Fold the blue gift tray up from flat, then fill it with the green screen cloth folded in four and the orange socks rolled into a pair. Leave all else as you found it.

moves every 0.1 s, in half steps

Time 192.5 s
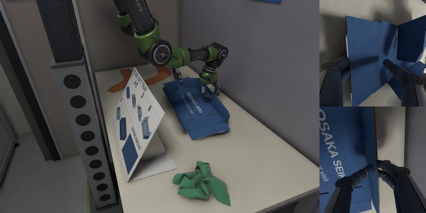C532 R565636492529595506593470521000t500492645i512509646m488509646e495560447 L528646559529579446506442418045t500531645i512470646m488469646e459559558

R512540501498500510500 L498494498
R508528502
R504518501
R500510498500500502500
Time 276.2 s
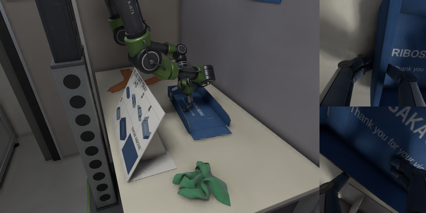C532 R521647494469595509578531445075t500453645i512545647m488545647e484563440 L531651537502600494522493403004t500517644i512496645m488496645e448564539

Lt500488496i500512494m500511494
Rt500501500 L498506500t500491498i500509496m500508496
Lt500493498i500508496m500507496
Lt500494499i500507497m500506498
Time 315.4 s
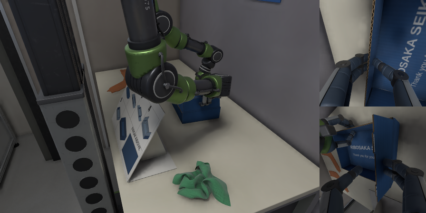C532 R545623469492584554521555419045t500469645i512530647m488531647e494554371 L561645511521598503405521478000t500506645i512492646m488492647e497542487

R493498513
R496498511
R496498507i500498500
hold
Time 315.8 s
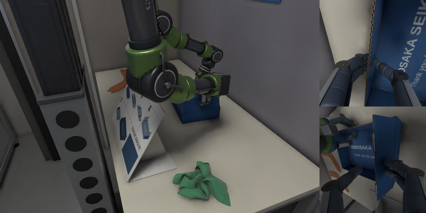C532 R544623470492584554521554419046t500469645i512532647m488532647e494554372 L561645511521598503405521478000t500506645i512492646m488492647e497542487

Ri500497500
Ri500496500m500497500
hold
Rm500496500
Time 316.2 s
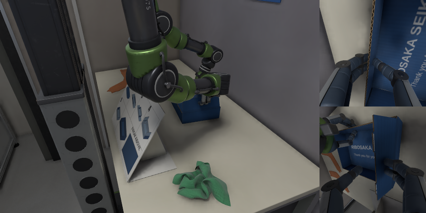C532 R544623471492584554521554419046t500469645i512532647m488532647e494554372 L561645511521598504405521478000t500506645i512492646m488492647e497542487

Ri500495499
R499500504
R499500506m500496499
R500502510m500496499
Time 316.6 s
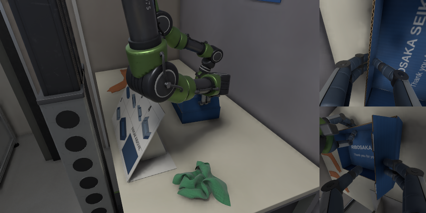C532 R544623471492584554521554419045t500469645i512531647m488531647e494554372 L561645511521598504405521478000t500506645i512492646m488492647e497542487

R499504514
R500506518m500496499
R500508520i500496499
R500510520i500496499m500496499
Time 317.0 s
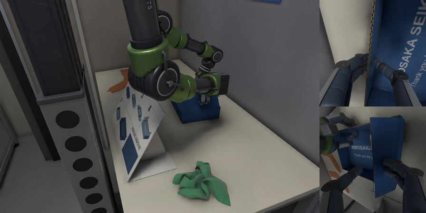C532 R544624473492584554521554419044t500469645i512530646m488531646e495553373 L561645511521598504405521478000t500506645i512491646m488492647e497542487

R498512520
R496514520m500496500
R496514518i500498500
R497512514i500501500
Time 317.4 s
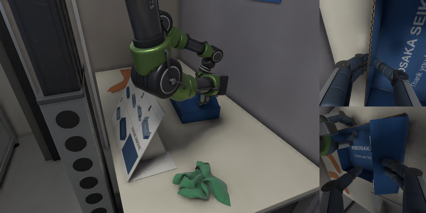C532 R544626475492584554521554419043t500469645i512527646m488531646e497553375 L561645511521598504405521478000t500506645i512492646m488492647e497542487

R498510510i500503501
R498506508
hold
hold
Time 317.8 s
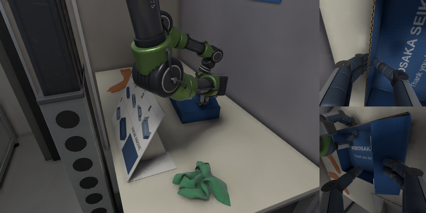C532 R544627476492584554521554419044t500469645i512530647m488529646e497553376 L561645511521598503405521478000t500506645i512492646m488492647e497542487

hold
Rt500503501i500496500m500495501
Rt500504501i500495500
Rt500504500i500495500m500495500
Rt500505500i500495500m500494500
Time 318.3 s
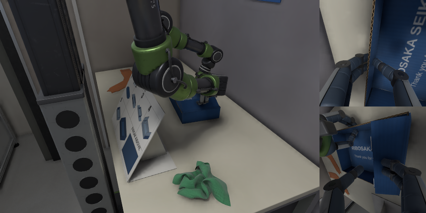C532 R544627476492584554521554419037t500472646i512526647m488526647e498553376 L561645511521598503405521478000t500506645i512492646m488492647e497542487

Rt500506500i500495500m500494500
Ri500495500
Rt500505500i500495500m500495500
Rt500506500i500495500m500495500
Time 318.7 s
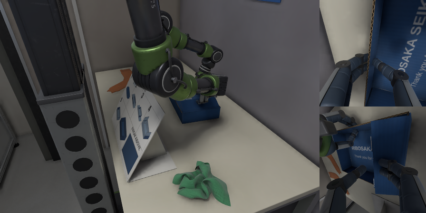C532 R544627476492584554521554419027t500477646i512521647m488521647e498553376 L561645511521598503405521478000t500506645i512492646m488492647e497542487

Rt500506500i500495500m500495500
Rt500505500i500495500m500495500
Rt500506500i500495500m500495500
Rt500506500i500495500m500495500
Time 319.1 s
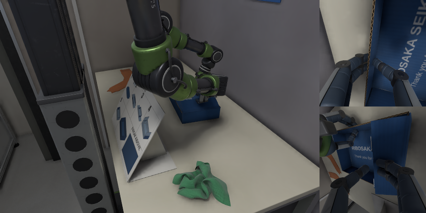C532 R544627476492584554521555419015t500484646i512515647m488516647e498553376 L561645511521598503405521478000t500506645i512492646m488492647e497542487

Ri500495500m500495500
Rt500502500i500499500m500499500
Rt500505498i500496499m500496499
R500502500t500500499i500499500m500497500
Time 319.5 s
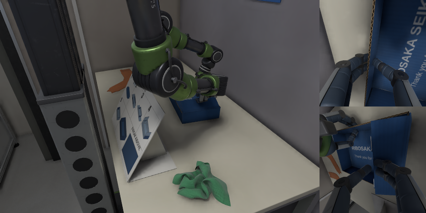C532 R544627476492584554521555419005t500489645i512511647m488512646e498553376 L561645511521598503405521478000t500506645i512492646m488492647e497542487

R500502498t500499500
R501504496t500498501m500498501
R501504496
R499504496
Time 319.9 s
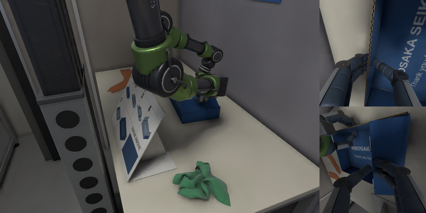C532 R544627476492584554521555419003t500489645i512510647m488508646e498553376 L561645511521598503405521478000t500506645i512491646m488492647e497542487

R499504494m500501501
R499506494m500502501
R501506494m500503501
R501506494m500504501
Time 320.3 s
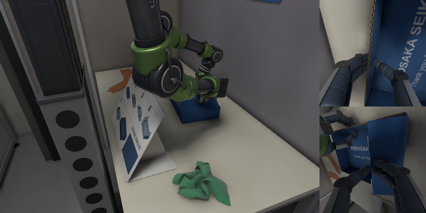C532 R544628475492584554521555419002t500489646i512509646m488507646e497553376 L561645511521598503405521478000t500506645i512491646m488492647e497542487

R501506494
R501506494m500505502
Rm500505502
R499504496
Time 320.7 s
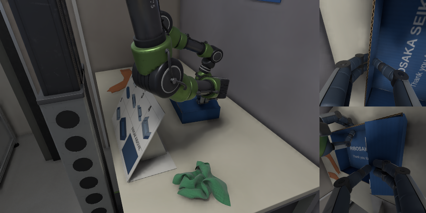C532 R544629474492584554521555419003t500489646i512509646m488508646e497553376 L561645511521598503405521478000t500506645i512492646m488492647e497542487

R498504498i500501500m500506502
R498504498
Rm500506502
Rm500506502
Rm500507502
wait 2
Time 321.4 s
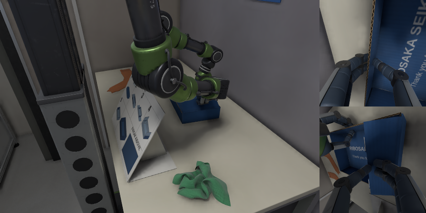C532 R544629474492584554521555419004t500489646i512510646m488510646e497553376 L561645511521598503405521478000t500506645i512492646m488492647e497542487

R500504498496500499500m500506503
R501506496494500499500
R502508492488500498500
R502508492482500496500
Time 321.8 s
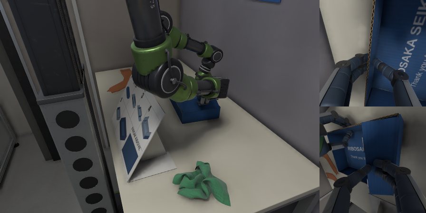C532 R545629473492585551521552417004t500489646i512510646m488510647e497553376 L561645511521598503405521478000t500506645i512492646m488492647e497542487

R501506494477500495500
R501504496475502495500
R500502500473502494500
R500502500473502494500
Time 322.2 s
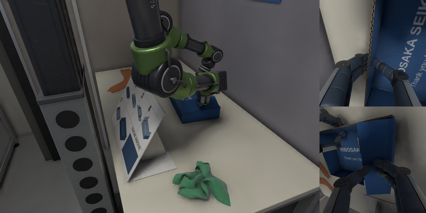C532 R545630472494592540521540411006t500489646i512510646m488513648e497553376 L561645511521598503405521478000t500506645i512492646m488492647e497542487

R498502502473500494500m500503501
R498502502475500495500m500500499
R498502502478500496500m500496498
R500502502484502497500
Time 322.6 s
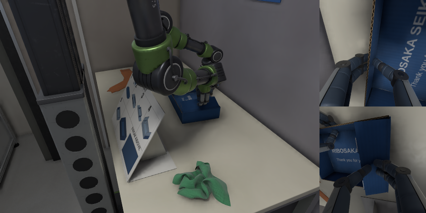C532 R545630472497596529522529407006t500489645i512510646m488513648e498553378 L561645511521598503405521478000t500506645i512492646m488492647e497542487

Rm500497499
hold
R500500500498500500500
Rm500499500
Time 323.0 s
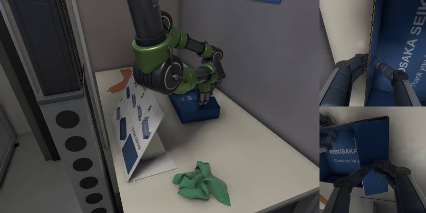C532 R545630472497597525522525406004t500489645i512510646m488511647e498552379 L561645511521598503405521478000t500506645i512492646m488492647e497542487

hold
hold
R501502496t500490500i500508500m500508500
R502504492498500500500t500479500i500517500m500517500
R502504490t500468499i500522501m500524500
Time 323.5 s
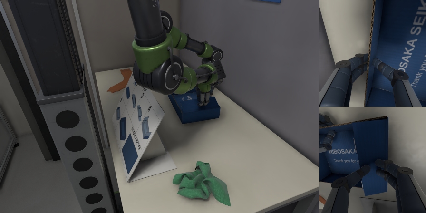C532 R545631471497597524522524406016t500483645i512516646m488516647e498552379 L561645511521598503405521478000t500506645i512492646m488492647e497542487

R502504492t500468498i500520500m500520500
R500504492t500475497
R500504492498500500500t500487498
R500504492t500504502
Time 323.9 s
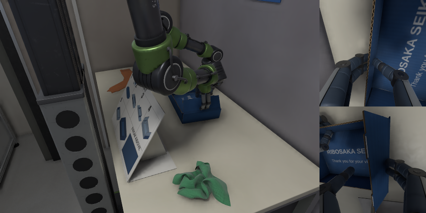C532 R545631469498597524522524405068t500450643i512536647m488536647e498553378 L561645511521598503405521478000t500506645i512492646m488492647e497542487

R501504494t500511503
R501506494t500512502
R501508496
R501508496m500499499
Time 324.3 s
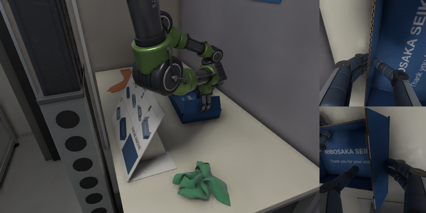C532 R546632469498597523522523405059t500461645i512537647m488537647e498553378 L561645511521598503405521478000t500506645i512492646m488492647e497542487

R501510496502500500500
R501510496i500499500
R501512496504500501500
R501512496504500501500
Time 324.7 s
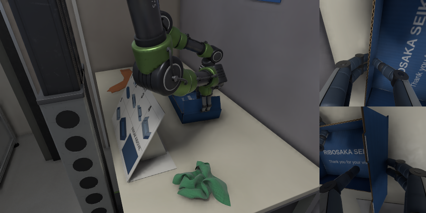C532 R546634468497597524522524405057t500463645i512537647m488536646e498553378 L561645511521598503405521478000t500506645i512492646m488492647e497542487

R499512496506500501500
R499514496512500502500m500499501
R499516496518500504500
R498520498521498506500
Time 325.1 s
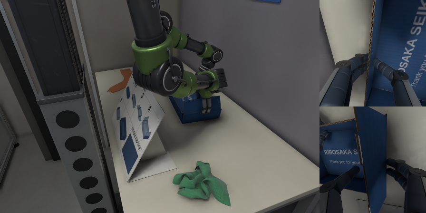C532 R546636467496596529522529407057t500463645i512537647m488537647e498553377 L561645511521598503405521478000t500506645i512492646m488492647e497542487

R500518502523498505500i500498500
R499518504525498505500
R499518504525500505500
R499518504525500505500
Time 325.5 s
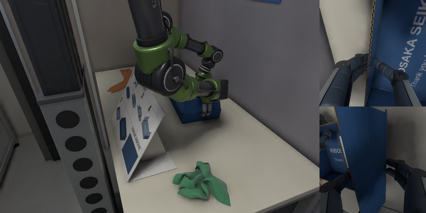C532 R546638468493591541522541411057t500463645i512537647m488536647e499552377 L561645511521598503405521478000t500506645i512492646m488492647e497542487

R499516504525500505500
R500512502
hold
hold
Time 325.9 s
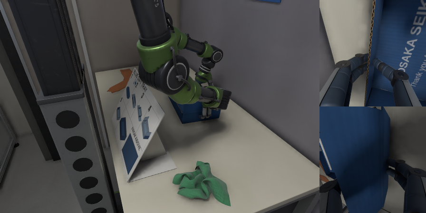C532 R546640468491586550521551416057t500463645i512537647m488536647e501552378 L561645511521598503405521478000t500506645i512492646m488492647e497542487

R500500502502500500500
hold
Ri500497500m500498499
hold
R498494498
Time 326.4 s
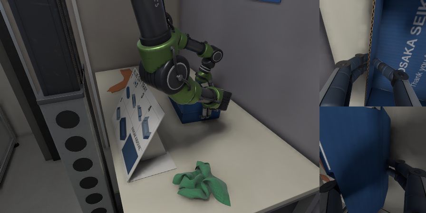C532 R546640468491586551520552417056t500463645i512536647m488536646e502552378 L561645511521598503405521478000t500506645i512492646m488492647e497542487

R499486494502500500500m500498500
R501470486504500499500
R503456478509500498500
R502446470513500499500
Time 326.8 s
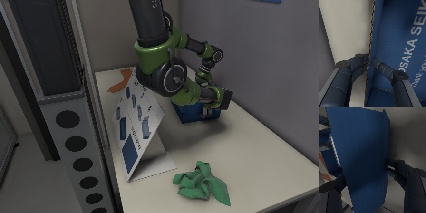C532 R546637466491585552521553418056t500463645i512536647m488535646e499553376 L561645511521598503405521478000t500506645i512492646m488492647e497542487

R506442462515500499500i500498500
R507450455515500499500
R511458449515498499500m500501500
R512472443513498499500i500501500
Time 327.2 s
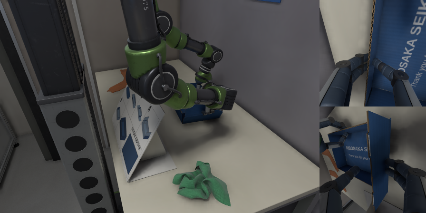C532 R547629460492580559521559422055t500463645i512535647m488535646e493554370 L561645511521598503405521478000t500506645i512492646m488492647e497542487

R515484436511498498500
R514494431509500498500
R515498430509500496500
R515504430
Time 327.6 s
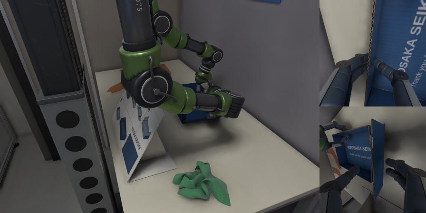C532 R549627451492577563522563425056t500463645i512535647m488536646e490554367 L561645511521598503405521478000t500506645i512492646m488492647e497542487

R515508430
R514512431500500498500
R513514435500500498500
R509512447
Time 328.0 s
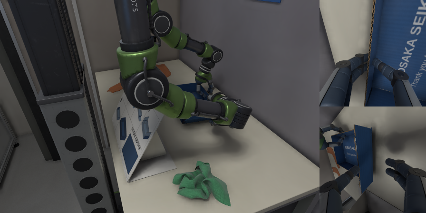C532 R552628439494576565523564427056t500463645i512535647m488536646e489554366 L561645511521598503405521478000t500506646i512492646m488492647e497542487

R506510460500500498500
hold
R502502490
hold
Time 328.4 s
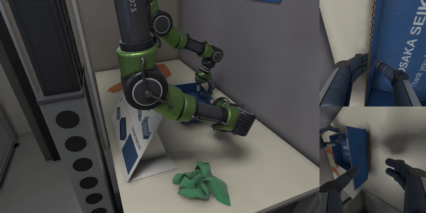C532 R553629434494576565524564427056t500463645i512535647m488536646e489554366 L561645511521598503405521478000t500506646i512492646m488492647e497542487

hold
R500500500
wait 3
R499502504t500501500i500499500m500499500
R498506508t500506499i500495499m500495499
R497512516t500502500i500499500m500499500
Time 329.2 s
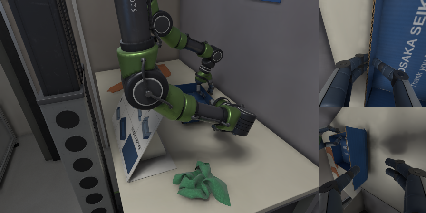C532 R553630434494576565524564427055t500463645i512535647m488535646e489554366 L561645511521598503405521478000t500506646i512492646m488492647e497542487

R495520523t500507499i500494499m500495499
R494524529502500502500t500501501i500499501m500499501
R493526533t500505500i500496500m500496500
R493522535501500504500t500498501i500501501m500500501
